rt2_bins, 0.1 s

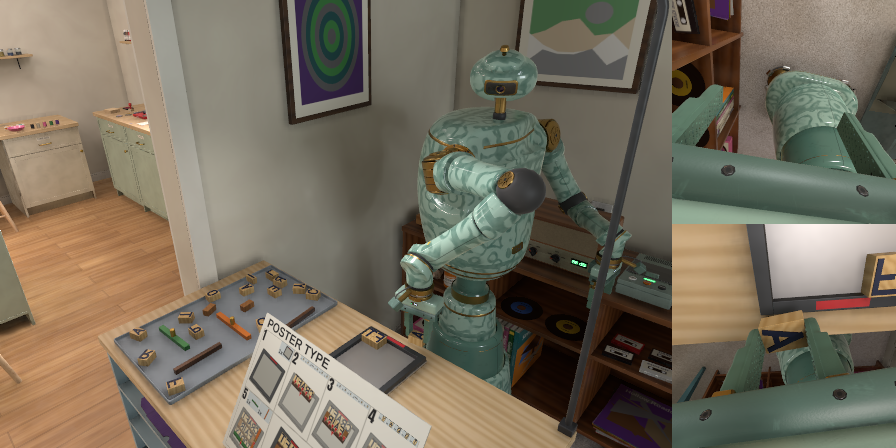R 143 -440 937, 0 1 -100, -98 -22 -1, 39. L 331 207 839, 0 0 -100, 0 -100 0, 110. Base. Camera 771 -1206 1711, -70 57 -42, 65 76 -4

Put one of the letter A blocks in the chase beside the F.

0 123 125 128 129 128 96 186 128 128 128 128 128 128 0 128 128 128
